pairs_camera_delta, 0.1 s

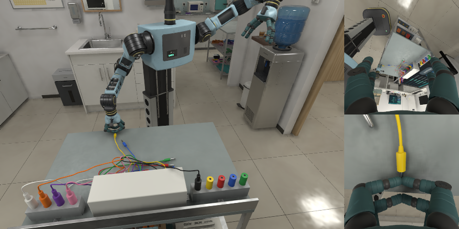R -336 105 1147, 1 82 57, -98 12 -16, 0, tips 19 -7 108, 19 7 108, -19 4 106, -19 -4 106. L 410 -374 931, -33 88 33, 57 47 -67, 112, tips 19 66 131, 19 -66 131, -19 -66 131, -19 66 131. Base. Camera 734, -1 -82 -57

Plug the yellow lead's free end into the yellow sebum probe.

R: position x=+0 y=+0 z=+1 rotation rx=+0.1 ry=+0.0 rz=+0.1 thumb thumb_x=+0 thumb_y=+15 thumb_z=-14 index index_x=+0 index_y=-22 index_z=-24 middle middle_x=+0 middle_y=-20 middle_z=-22 ring ring_x=+0 ring_y=+19 ring_z=-21 | L: position x=+0 y=+0 z=+0 | base forward=+0 left=+0 turn_left=+0.0
